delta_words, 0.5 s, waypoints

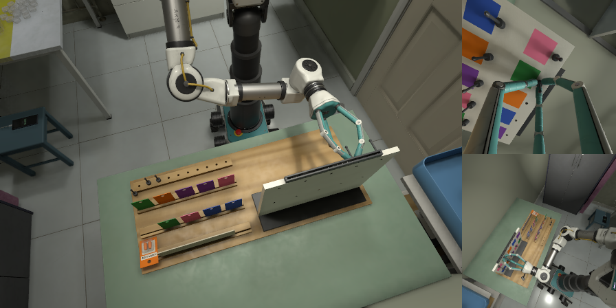R 280 635 300, 28 -2 -96, -1 -100 2, 10, tips 0 -11 199, 11 6 199, -9 5 199. Base. Camera 889, -3 90 44, 100 4 0

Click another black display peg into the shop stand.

R right 0 open 13t500494500i504502500m494503500 B500500500
